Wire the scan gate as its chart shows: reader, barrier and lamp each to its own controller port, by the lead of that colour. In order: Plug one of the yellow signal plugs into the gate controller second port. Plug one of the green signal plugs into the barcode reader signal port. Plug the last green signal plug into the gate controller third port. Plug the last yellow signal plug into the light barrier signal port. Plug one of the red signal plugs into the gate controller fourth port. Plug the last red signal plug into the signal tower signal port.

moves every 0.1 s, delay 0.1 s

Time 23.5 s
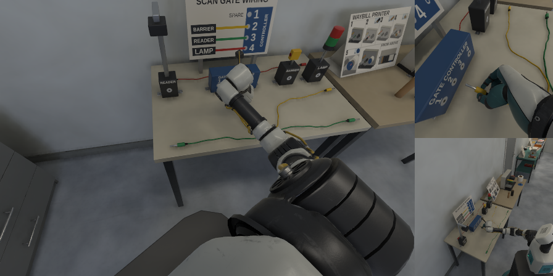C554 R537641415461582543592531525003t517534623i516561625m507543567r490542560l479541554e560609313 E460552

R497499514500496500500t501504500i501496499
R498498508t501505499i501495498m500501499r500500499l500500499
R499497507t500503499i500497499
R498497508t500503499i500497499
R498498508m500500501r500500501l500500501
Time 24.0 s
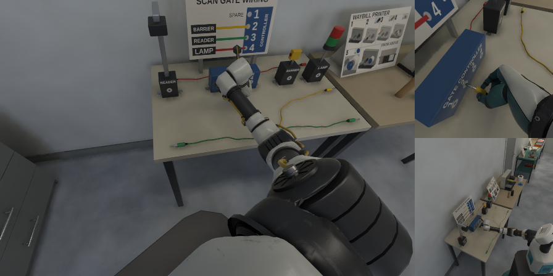C554 R536641421459582541591531529004t517534624i516561625m507544566r490542559l479541553e555608316 E460552

R498498505
hold
Rt499502500i500498500
Ri500498500r499500499l500500499
Rt498500501i500500501m499499507r500498506l501498505
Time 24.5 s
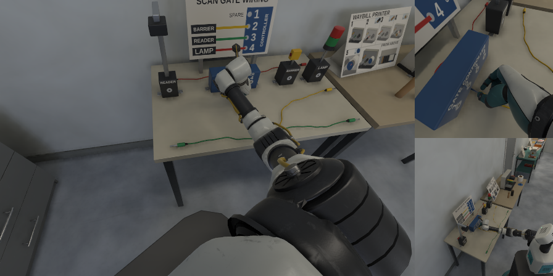C554 R536641423459582541591531528000t516537623i516557624m507544567r490542560l478541554e553607317 E460552

Rt499501501i500500501
Rt499502501i500499501
Rt500503501i500497501
Rt500504500i500496500
R500498498t500504500i501495500
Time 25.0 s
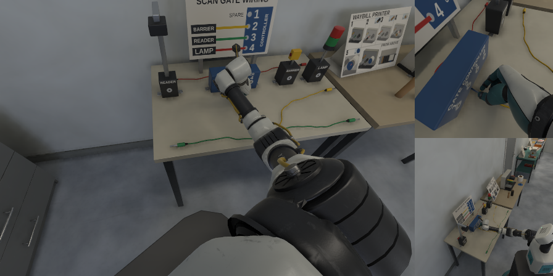C554 R536641423459582541591531528000t515540625i516555626m506543574r490540566l479539559e553607317 E460552

R501498495t500505499i501496499
R501498495t500509497i501491497m500500498r500501498l500501498
Rt501513495i502488495m501500497r500500497l500500497
Rt501505498i501495498m501500497l501500497
Rt501504499m500500497r500500498l501500498
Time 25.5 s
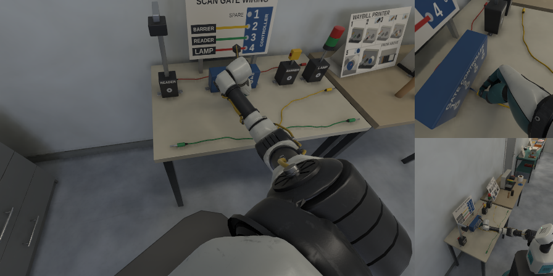C554 R536641422459582541591531528000t515543624i517553626m507543571r491540563l479539557e554608317 E460552

R499498496502501499500t500498500i500502500m500500499l500501500
R499498494504502497500t500487501i499512501m500500502r500500502l500500502
R499498490506503495500t500480500i499518500m500500504r499501503
R499498486509504493500i499516500m500500502r500500502l500500502
R499499482511506490500i499509499m500500502r500500502l500500502
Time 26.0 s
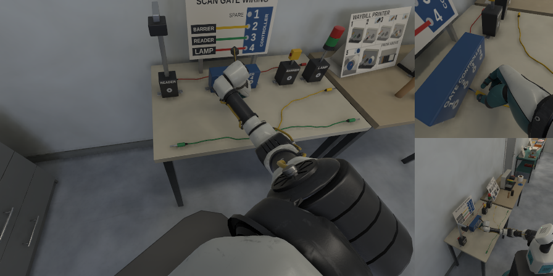C554 R536641419466580549594523527016t515525625i516569626m506543573r490540565l479539558e555611312 E460552

R499499481513506489500i499503500
R498499483512506490500
R498499485511505491500
R498499489508504493500i500499500
R499499492506503496500
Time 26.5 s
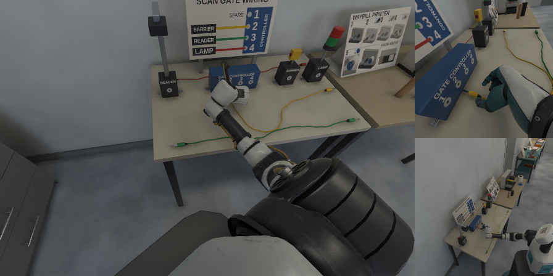C554 R537641412485573566598502520021t515522624i515572626m507543574r490540566l479539560e552619303 E460552

hold
hold
hold
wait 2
R499501503500501499500
R498505507500502499500
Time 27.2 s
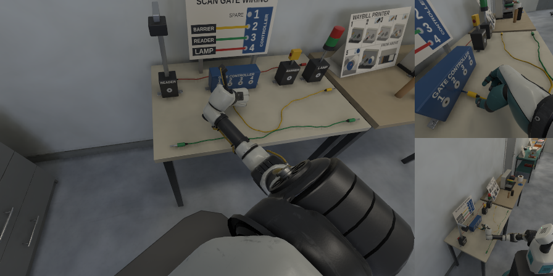C554 R537641412487572568598500519021t515522624i515572626m507543574r490540566l479539560e551620302 E460552

R497511513500504500500
R496514517500505500500
R496514515500504500500
R496513511
R499509505
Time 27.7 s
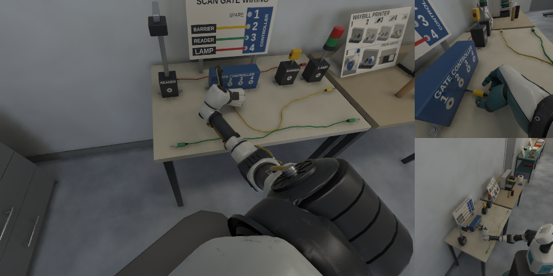C554 R535648419491572569599500513021t515522624i515572626m507543574r490540566l479539560e541618307 E460552

R500505502
R500502500
hold
hold
R500499499t500505500i500494500
hold
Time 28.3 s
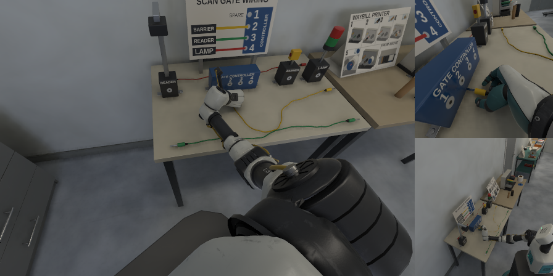C554 R535650420491572569599500513021t516522624i515572626m507543574r490540566l479539560e540618308 E460552

Ri500493500
Rt499504500i500493500
Rt499504500i500493500
Rt499504500i500492499
Rt499505500i500492500
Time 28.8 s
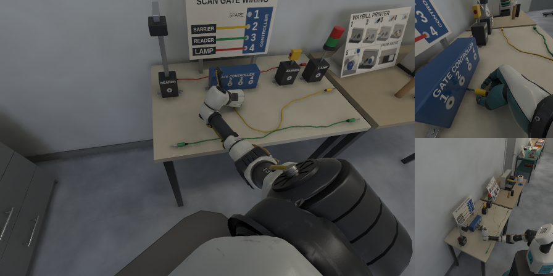C554 R535650420491572569599500513009t516529625i516562626m507543574r490540566l479539560e540618308 E460552

Rt499505500i501493500
Rt499502499i500497499
R500498498t500506498i501494497m500500499r500500499l500500499
R500496497t500510497i502490496m500500497r500500497l500500497
R500492494l501500497
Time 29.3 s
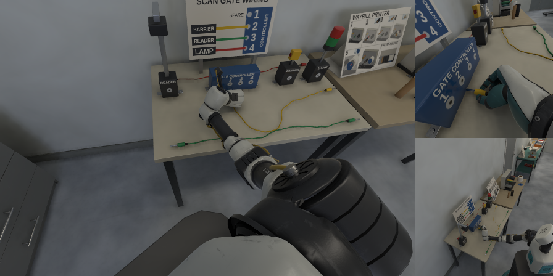C554 R535650420491572569599500513005t516530624i516557626m507543574r490540566l479539559e540618308 E460552

R502487490t500506498i501494498m500500497r500500497
R503484487500500502500t500505499i500496499m500500497r500500497l501501498
R505483486500500505500m500500497
R505485488499499510500m500500497r500501498l500501498
R506489490498498514500i501495498
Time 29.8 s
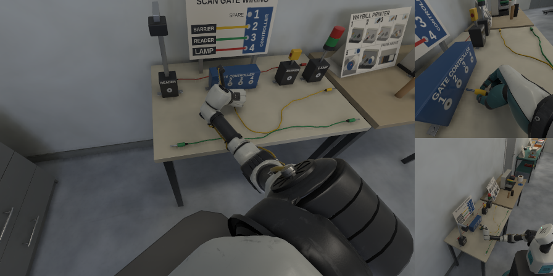C554 R537644415488572569599505513005t515531624i516558626m507543569r490540561l479540555e549619305 E460552

R506492492497497517500t501505499i501494498r499501499
R506493492497497518500
R505493492497497518500t501507498i501494498m500501499r500501499
R505494492497497518500t500508498i501493498m500501498r500501498l500500499
R504495493497497515500t500509497i501492497m500501498l500501498
